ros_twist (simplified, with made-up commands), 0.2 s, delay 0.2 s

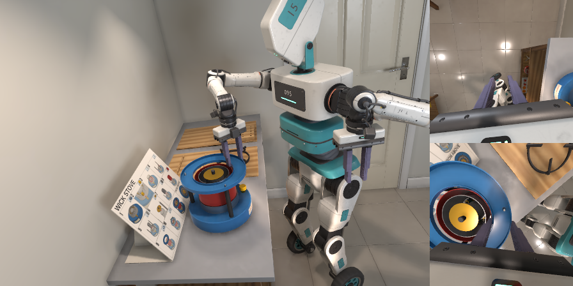R 442 9 211, 1 0 -100, -99 -13 -1, 50. L 220 420 257, 0 0 -100, 92 -39 0, 37. Base. Camera 836 951 829, -29 -84 -45, -90 40 -18

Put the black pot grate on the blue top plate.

right_twist: {linear: {x: 0.003, y: -0.001, z: 0.000}, angular: {x: -0.03, y: 0.00, z: 0.00}}
right_gripper: {position: 0.062}
left_twist: {linear: {x: 0.000, y: 0.000, z: 0.000}, angular: {x: 0.00, y: 0.00, z: 0.00}}
left_gripper: {position: 0.037}
cmd_vel: {linear: {x: 0.000, y: 0.000}, angular: {z: 0.00}}
